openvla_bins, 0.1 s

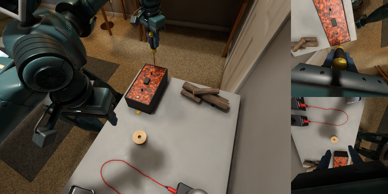R -114 60 374, 11 51 86, -99 -5 16, 55. L 34 -237 618, 11 55 82, -57 -64 51, 32. Base. Camera 628, -11 -56 -82

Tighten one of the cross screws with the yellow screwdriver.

128 128 128 128 128 128 128 128 128 128 132 153 165 0 128 128 128
